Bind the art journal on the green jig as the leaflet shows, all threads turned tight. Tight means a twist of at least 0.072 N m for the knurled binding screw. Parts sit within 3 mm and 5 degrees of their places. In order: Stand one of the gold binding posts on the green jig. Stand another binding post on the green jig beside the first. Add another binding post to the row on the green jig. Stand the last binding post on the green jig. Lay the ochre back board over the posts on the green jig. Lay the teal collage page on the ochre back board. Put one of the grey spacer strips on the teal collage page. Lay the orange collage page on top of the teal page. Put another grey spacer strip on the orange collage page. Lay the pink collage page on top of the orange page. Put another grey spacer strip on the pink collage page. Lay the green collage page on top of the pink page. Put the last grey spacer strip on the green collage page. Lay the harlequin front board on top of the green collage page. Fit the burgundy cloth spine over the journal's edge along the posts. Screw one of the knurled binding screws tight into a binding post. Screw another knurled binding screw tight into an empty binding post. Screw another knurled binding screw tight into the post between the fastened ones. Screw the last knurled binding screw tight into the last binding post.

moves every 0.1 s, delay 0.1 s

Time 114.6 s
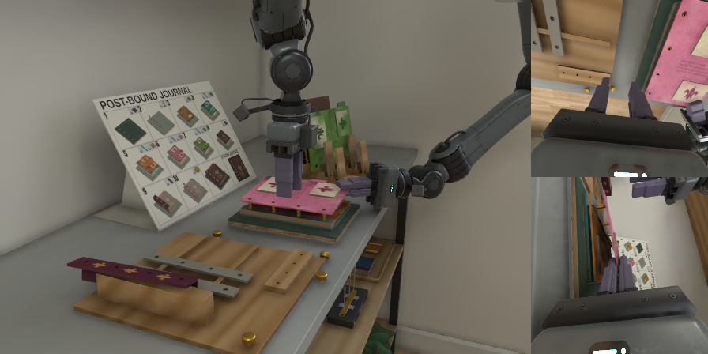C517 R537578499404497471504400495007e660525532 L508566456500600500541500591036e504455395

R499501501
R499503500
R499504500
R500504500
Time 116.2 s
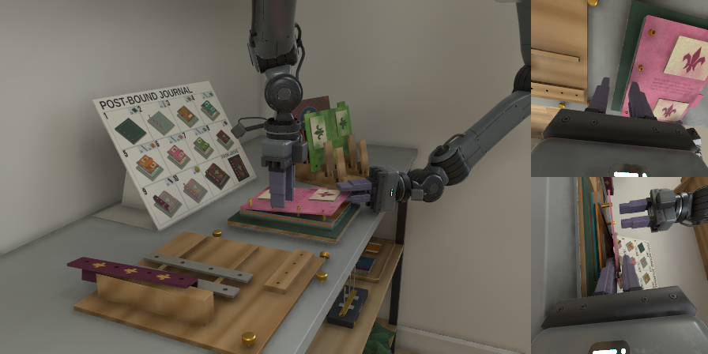C517 R537581499404498471504400495015e658526532 L505579475500600499540501592036e503466416

R502500501 L500512500
R505500502500500499500 L500507500
R510501503 L500504500
R515501504 L500503500
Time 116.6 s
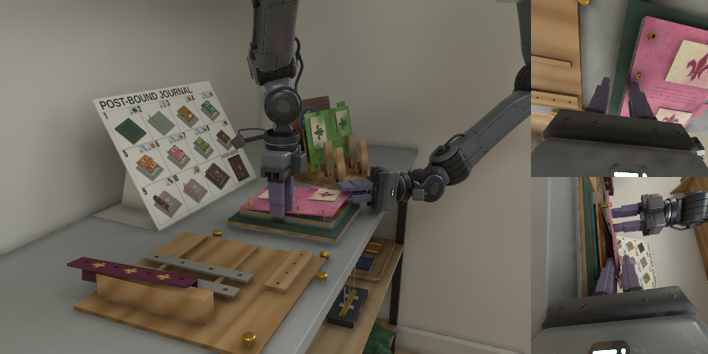C517 R538581499404498471503400495015e660525532 L505584475500600500540500592036e504468417

R518501505501500500500 L500503500
R517500505 L500504500
R513500504 L500505499
R508500503 L501503499
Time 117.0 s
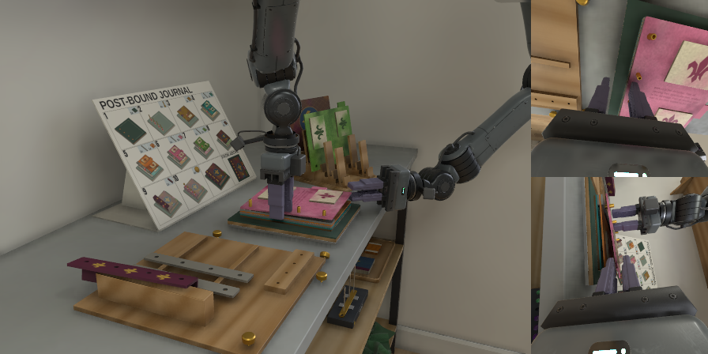C517 R546581501404499471503400494015e666523534 L505585475500600500540500592036e504469418

R503499502
hold
hold
hold
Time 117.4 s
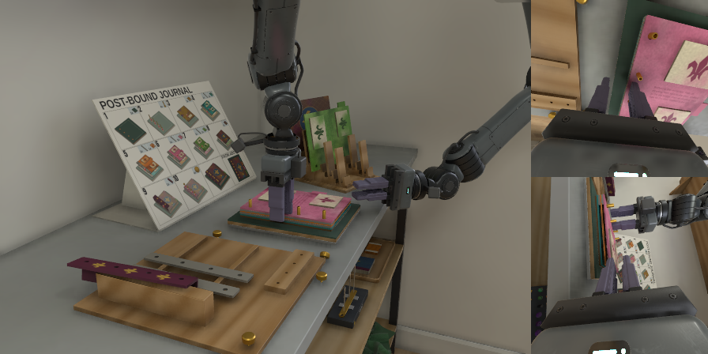C517 R547581502404499471503400494015e666523534 L505585475500600500540500592036e504469417

hold
hold
R500500499
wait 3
R504496503501500499500 L500496500
R508491508503499499504 L499491499
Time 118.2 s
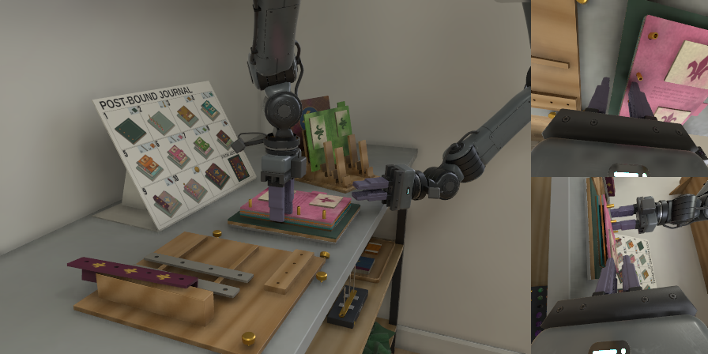C517 R547581502404499471503400494015e666523534 L505585475500600500540500592036e504469417

R512485519507497499500 L495486494
R513480531512495499500e521484538 L489485486e496485486
R513478541518492498500 L480488476
R512478548521490498500 L473494466
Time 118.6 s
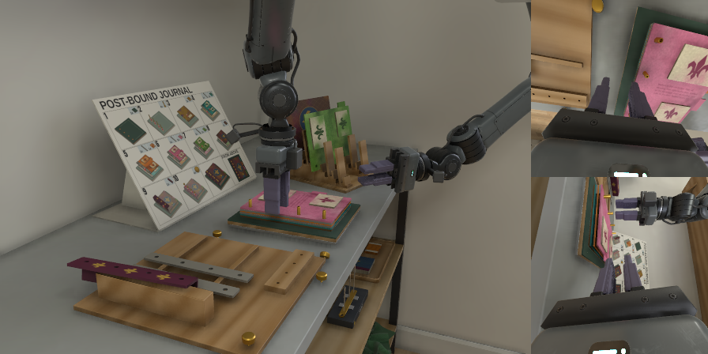C517 R552573512406505465502402480019e674518544 L502579470500600500540500592036e503465413

R511478551522489498500 L468499457
R510478551523488499500 L465501454
R510477552522487500500 L464502453
R511478552521486500500 L465502454
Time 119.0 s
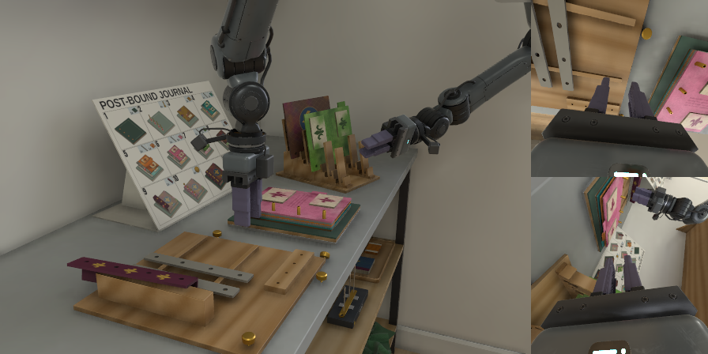C517 R557563535414522454506415448019e679504570 L488579451500600500540500592036e504461400

R511478552521485501500 L468502458e504493481
R511478552520484501500 L472502463e504499485
R511478552519484502500 L479501474e505504487
R511478552519483502500 L488501483e504503491
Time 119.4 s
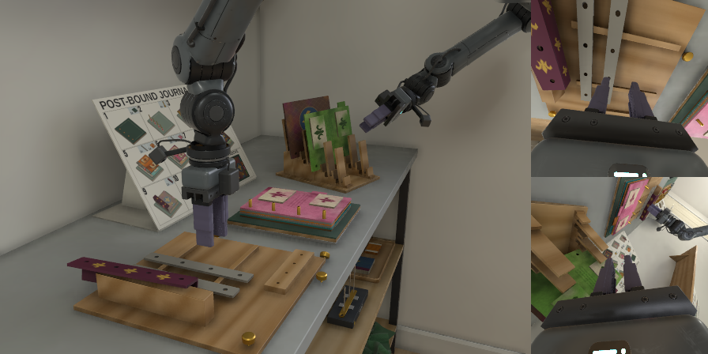C517 R562553559426537445522436427019e676483593 L474580433500600500540500592036e506459390

R512478553518482502500 L495500492500501500500
R511477552517482503500 L498500499
R511479549515482503500
R510482546514482503500
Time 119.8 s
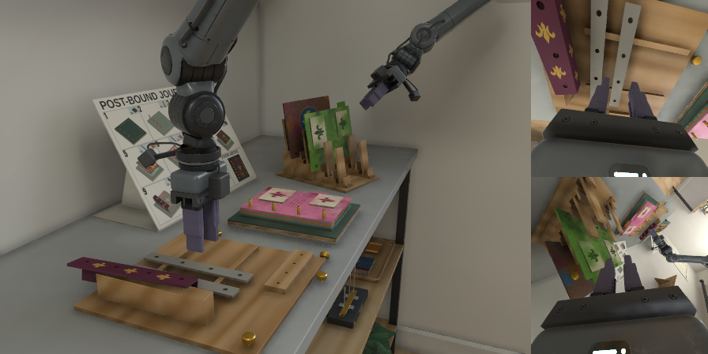C517 R567543582440551438546458421019e668459606 L472580430500600500541500591036e507460388

R506489537512485502500
R500498524508489502500
R497504514506490502500
R492510509505491501500e480534498
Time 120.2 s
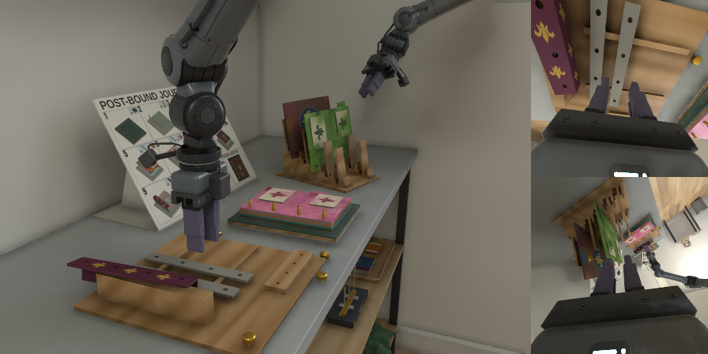C517 R569540597451559436563473427019e663459608 L472580430500600500541500591036e507460388

R485520502505492501500e472537499
R481526495504493501500e471530498
R484522493502495500500e477519498
R490514496501498500500e486512499 L500500500
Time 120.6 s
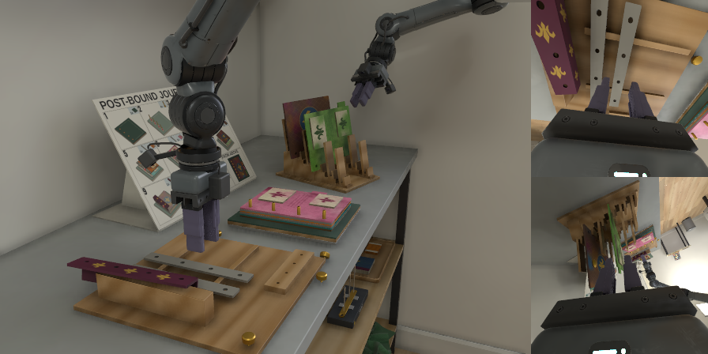C517 R563548598457562435571479433019e653472608 L472580430500600500541500591036e507460388

R496506498
hold
hold
hold
hold
